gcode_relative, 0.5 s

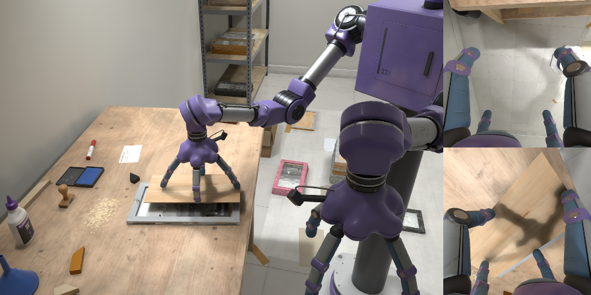R 717 -295 70, 3 0 -100, 66 75 1, 124, tips 0 -74 179, 122 0 175, 0 69 179, -121 0 176. L 790 319 290, -2 6 -100, -8 -100 -6, 195, tips 0 110 179, 110 0 179, 0 -110 179, -110 0 179. Camera 1265 559 855, -51 -67 -54, -78 62 -4

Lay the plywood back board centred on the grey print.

T1 G91 G1 X23.0 Y-0.1 Z-0.8 A-0.2 B-0.4 C0.0 S109.1
T2 G91 G1 X0.0 Y0.1 Z0.0
